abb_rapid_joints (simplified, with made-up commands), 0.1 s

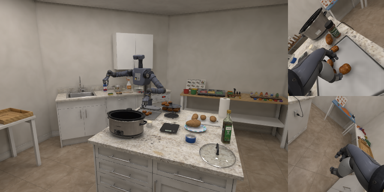R joints 64 69 -54 117 69 -72 30, 520 -290 288, 0 -1 -100, 97 26 0, 22, tips 15 21 124, 15 73 126, 7 43 74, -10 40 66, -21 39 59. L joints -7 49 14 102 39 -65 20, 474 511 93, 0 0 -100, -95 -31 0, 49, tips 15 -14 124, 24 -79 125, 6 -79 126, -10 -40 66, -22 -39 60. Torso joints 867. Base. Camera 1956 1990 715, -69 -69 -22, -71 71 0
T_ROB_R: MoveAbsJ [63.5,68.9,-53.6,116.8,68.5,-72.2,29.9], v10, fine, tool0;
T_ROB_R: g_MoveTo 21.7;
T_ROB_R: Set_thumb [15.1,21.4,124.1];
T_ROB_R: Set_index [15.0,72.9,125.8];
T_ROB_R: Set_middle [6.6,43.2,74.3];
T_ROB_R: Set_ring [-10.0,39.9,65.8];
T_ROB_R: Set_little [-21.1,39.3,59.2];
T_ROB_L: MoveAbsJ [-7.4,49.3,13.5,101.6,38.7,-65.2,19.9], v10, fine, tool0;
T_ROB_L: g_MoveTo 49.5;
T_ROB_L: Set_thumb [14.7,-14.5,124.4];
T_ROB_L: Set_index [23.9,-79.1,125.4];
T_ROB_L: Set_middle [6.4,-78.9,125.7];
T_ROB_L: Set_ring [-9.7,-40.0,65.7];
T_ROB_L: Set_little [-21.7,-39.4,59.7];
Set_torso [866.8];
Set_base [0.0,0.0,0.0];

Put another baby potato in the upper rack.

T_ROB_R: g_MoveTo 21.9;
T_ROB_R: Set_thumb [15.1,21.5,124.1];
T_ROB_R: Set_index [14.9,72.7,125.8];
T_ROB_R: Set_middle [6.6,43.3,74.5];
T_ROB_R: Set_ring [-10.0,39.8,65.7];
T_ROB_R: Set_little [-21.6,39.2,58.7];
T_ROB_L: MoveAbsJ [-7.5,49.1,13.6,101.4,38.5,-64.7,19.8], v20, fine, tool0;
T_ROB_L: g_MoveTo 49.6;
T_ROB_L: Set_thumb [14.8,-14.3,124.4];
T_ROB_L: Set_index [23.9,-78.4,125.4];
T_ROB_L: Set_ring [-9.7,-39.9,65.7];
T_ROB_L: Set_little [-21.4,-39.5,59.0];
Set_base [0.0,0.2,0.0];
